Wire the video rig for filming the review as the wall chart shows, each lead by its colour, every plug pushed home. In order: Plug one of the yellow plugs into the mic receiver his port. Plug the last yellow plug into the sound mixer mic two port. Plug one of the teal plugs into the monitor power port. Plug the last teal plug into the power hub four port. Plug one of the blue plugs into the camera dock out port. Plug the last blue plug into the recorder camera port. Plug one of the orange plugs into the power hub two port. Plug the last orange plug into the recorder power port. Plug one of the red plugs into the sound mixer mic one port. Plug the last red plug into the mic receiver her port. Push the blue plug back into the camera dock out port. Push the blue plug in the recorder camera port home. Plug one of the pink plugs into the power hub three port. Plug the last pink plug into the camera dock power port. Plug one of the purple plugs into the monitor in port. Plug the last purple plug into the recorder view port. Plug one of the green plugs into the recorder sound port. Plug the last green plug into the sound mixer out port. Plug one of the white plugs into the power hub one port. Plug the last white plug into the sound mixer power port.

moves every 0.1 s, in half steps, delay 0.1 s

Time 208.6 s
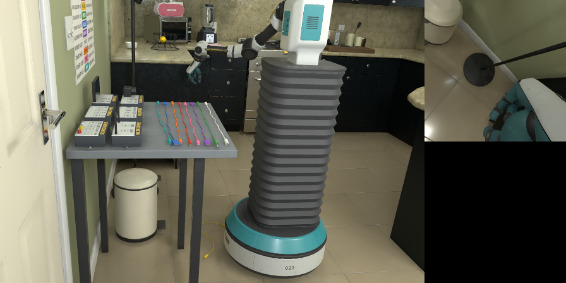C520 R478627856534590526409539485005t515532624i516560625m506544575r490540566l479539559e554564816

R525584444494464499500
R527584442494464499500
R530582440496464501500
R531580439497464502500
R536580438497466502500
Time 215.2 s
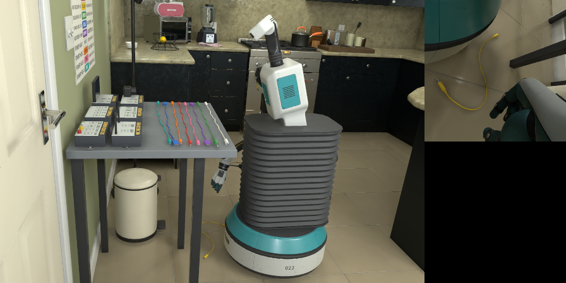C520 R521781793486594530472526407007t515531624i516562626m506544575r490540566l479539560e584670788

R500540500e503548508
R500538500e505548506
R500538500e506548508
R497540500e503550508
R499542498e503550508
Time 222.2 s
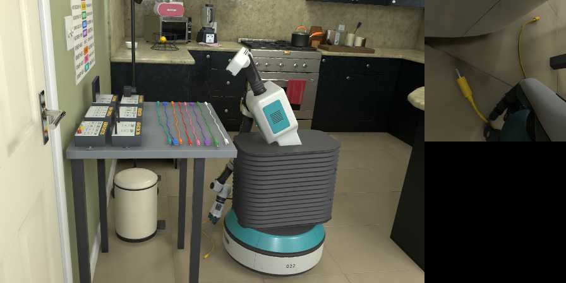C520 R519833785479594529479524405003t515533624i516558625m506544575r490540566l479539560e548704780

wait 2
Rt500506500i500498501
Ri500497501
Rt500506500i500496501
R501500512506502501500t500505500i501495500
R502500513t500505500i501494499
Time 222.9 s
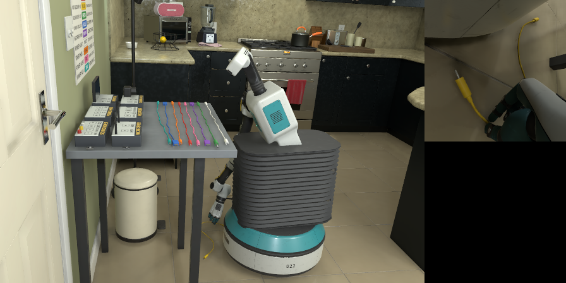C520 R518833785479594528479524405000t515538625i516555626m506544575r490540566l479539560e548704780

Rt500506500i501493498
Rt500507499
Rt500506499i501496499
Rt501511496i502488496m500500498r500500498l500500499
Rt502519492i504480492m500500497r500500497l500500497
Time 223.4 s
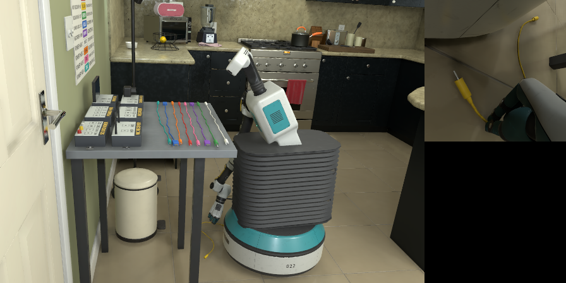C520 R518833785479594529478524405000t515541626i516553626m506544575r490540566l479539560e547704779

R504496515t503523489i505475489m500500497r500500497l501500497
Rt502521490m500500497r500500497
R504492505m500500497r500500497l501501497
R500488500t504523490m500500497r500500497
R503484500m500500497r500500497l500500498
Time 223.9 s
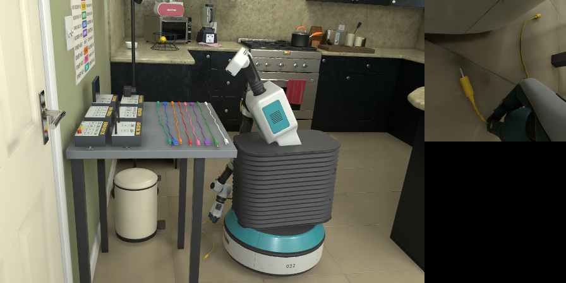C520 R519833787479593530478526406000t513542624i517550625m506544570r490540562l479539556e550705780

R502480499t504521492i504480491m500500497r500500497l500500498
R502482499t504518493i503482492m500500497l500500498
R502488499t504521492i503481491m500500497r500501498l500501498
Rt505523491i504478490m500500497
Rt503516494i501486494m500501498r499501499l500501499
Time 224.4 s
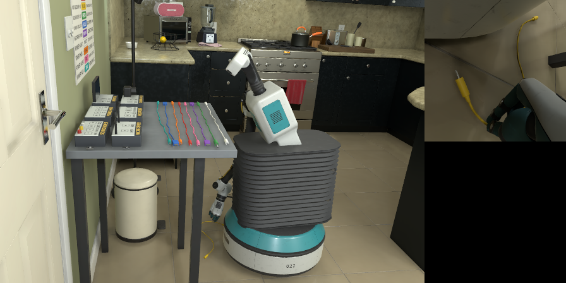C520 R519830787480593531478526406000t513542625i518550625m506544565r491540558l479540552e560705781

Rt503513495i501487495m500501500r499502500l500501500
Rt504510497i502490497m500500502r500501501l500500501
Rm500500499r500501499l500501499
Rt502504499i500496499r500501498
Rt502500499i500501500m500500502r500500502l501499502
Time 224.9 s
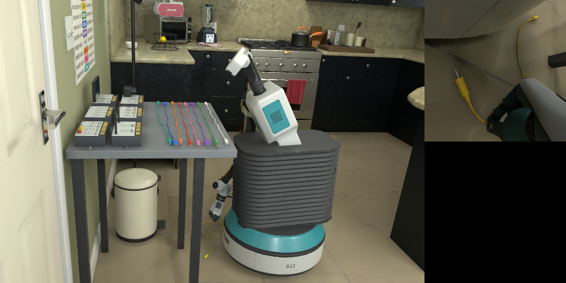C520 R519830787479593531478526406000t513542625i517551625m506544565r490542558l478541552e560705781

Rt501501499m500499507r500499506l501498505
Rt501503498i500499499m500499508r500498506l501498506
Rt501503499i500501500r500499505l500499504
Rt501503499m500500503l500499503
Rm500500502r500500502
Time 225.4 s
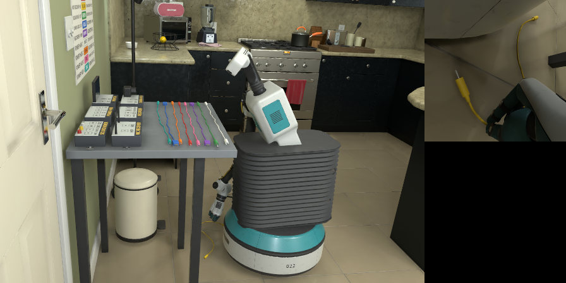C520 R519830787479593531478526406000t513539625i517550625m506543571r490540563l479539557e560705781

hold
Rm500500501
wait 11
Rt501503499
R500494500
R500488500
R500480500
R502476499
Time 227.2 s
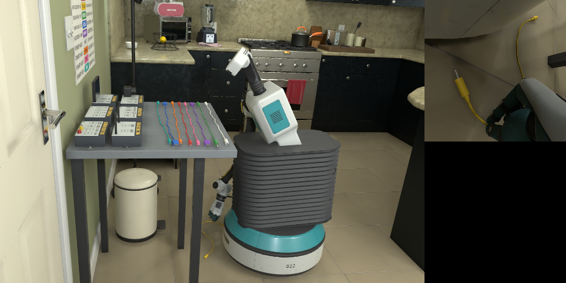C520 R519830787479593531478526406000t513539625i518550625m506543573r490540565l479539559e561705781

R500476497t501504499
hold
R500492500
Rt501503499
hold
hold
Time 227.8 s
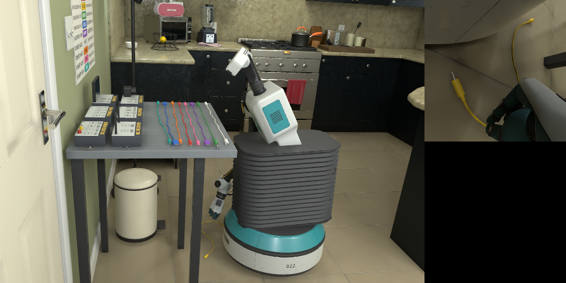C520 R519826787479593531478526406000t513539624i518550625m506543573r490540565l479539559e567704782

Rt501502499i500505501
Rt500490502i498518504
Rt500473503i498539503
Rt501460501i498549498m500500501r500500501
Rt502461497i500535496l500500501
Rt501473495
Ri500512496
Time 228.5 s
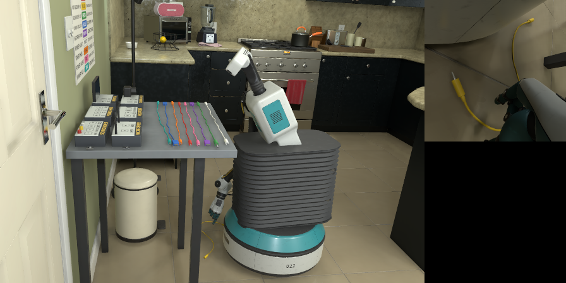C520 R519826787479593531478526406053t514501626i516595627m506543574r490540566l479539559e567704782

Ri500509497
hold
R501496502t500510501i499495500
R505496506499508496500t500517501i499488501
R511498514498516494500t500517496
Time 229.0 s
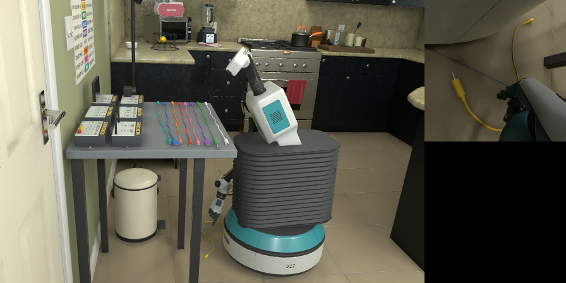C520 R519826787479593531478526406067t515490623i516600625m506543574r490540566l479539560e567704783

R514498519498524491500t500514489i500495498
R517498522498528491500t501512484i500494490
R516496521497530490500t501511487i500490484
R517498520497528490500t501506493i501490484
R518498514497528490500t500503498i501490491
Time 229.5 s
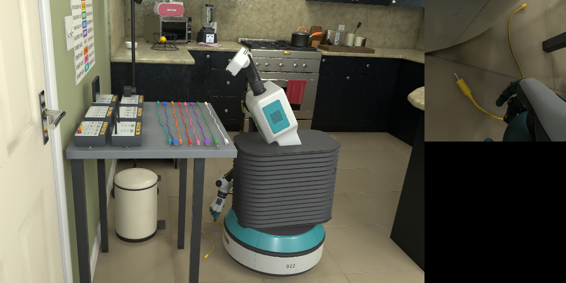C520 R523826791492595532462526411033t516515609i515582617m506543574r490540566l479539560e568703784

R519498508498530491500t501504500i501497497
R518498504497530492500t500504500i500496500
R517500500496530491500t500502499i500498499
R519500498496530491500t500501500i500498500
R519500496496530491500t500500499i500498499
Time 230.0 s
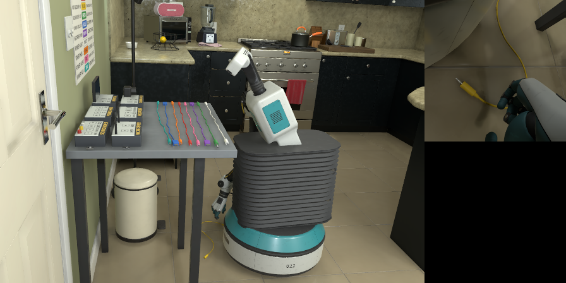C520 R528827793508596528443528422022t516521607i516573608m506543574r490540566l479539560e569703785

R519500496495528494500t500501500i500499500
R518500497495528494500i500497499m500500499l500500499
R517498502497530492500i500500501m500501500l501500500
R515496506497530492500i500501500m500500501
R512494516498530494500m500500501
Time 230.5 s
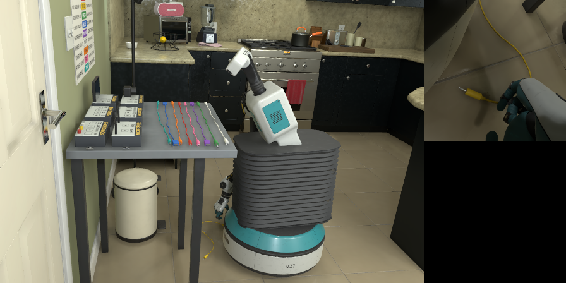C520 R533828792521596521427530438020t516522606i517571607m506544574r490540566l479539559e571703784

R509494526500530493500
R505492536501532494500
R503490540502532496500
R504488542502530496500
R504488542502530496500
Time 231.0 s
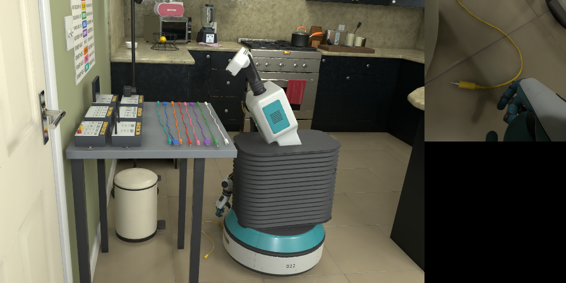C520 R535827799530594513415533459021t516522606i517572607m506544575r490540566l479539560e572702787

R504490535500530497500
R507492525500530497500
R508494511498530497500
R512496499495530496500
R514500485493532498500
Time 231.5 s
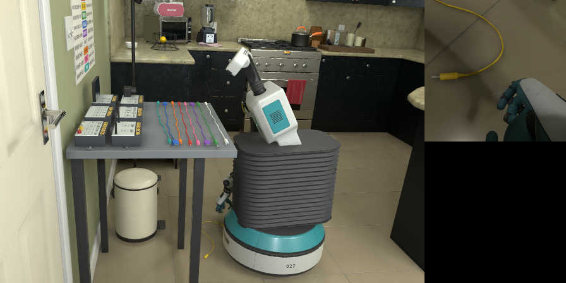C520 R537825806536593504409536482021t516522606i517572607m506544575r490540566l479539560e572701789

R516502475493530498500
R519504468492530496500
R519504463492528496500
R520506460490528497500
R520506460490526497500
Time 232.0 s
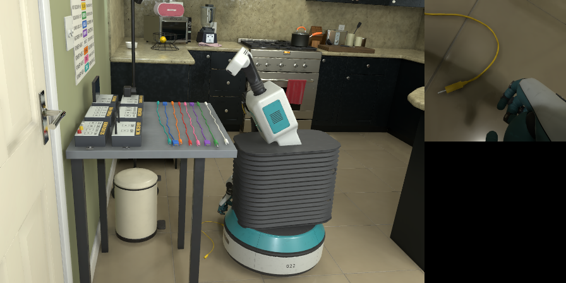C520 R541827800538592488408539503021t516522606i517572607m506544575r490540566l479539560e575701787

R515504466492522496500
R511500474495516496500
R505498484497510500500
hold
hold
